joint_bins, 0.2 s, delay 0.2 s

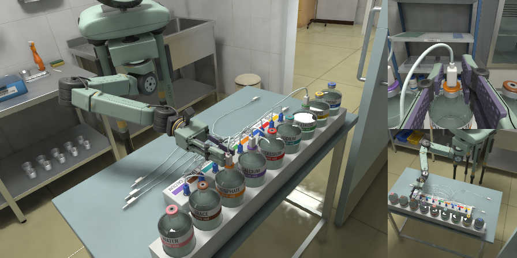R joints 54 108 -96 110 2 -29 -73, 919 108 216, 91 42 -6, 42 -91 1, 26. Torso joints 586. Base. Camera 1464 -99 666, -82 21 -53, 31 94 -12

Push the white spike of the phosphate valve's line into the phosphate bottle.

131 129 139 148 161 102 120 55 128 128 128 128
